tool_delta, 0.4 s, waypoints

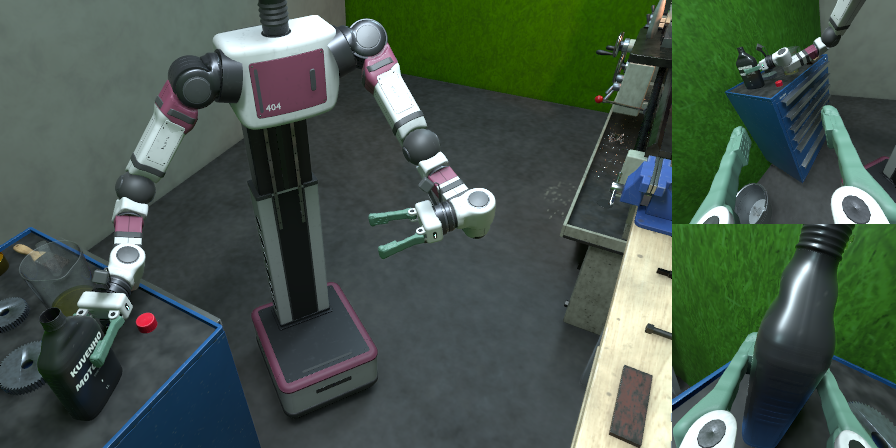R -490 720 527, -12 10 -99, -99 1 12, 55. L 55 694 785, -97 18 -14, -14 0 99, 88. Camera 1789, -3 64 77, 100 5 0

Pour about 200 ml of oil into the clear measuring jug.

R498500499500500500490 L500501499500500500500
